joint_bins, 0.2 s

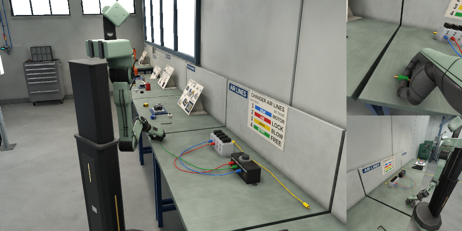R joints -39 -5 103 -37 -71 94, 522 213 -2, 32 30 -90, 73 -68 3, 2, tips 24 38 128, 25 67 129, 8 52 79, -13 49 71. Torso joints 725. Base. Camera -817 -1240 848, 68 66 -32, 69 -73 -3

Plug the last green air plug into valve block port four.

129 127 139 129 120 123 0 128 128 128 128 128 128 128 128 126 128 129 126 128 128 128 128
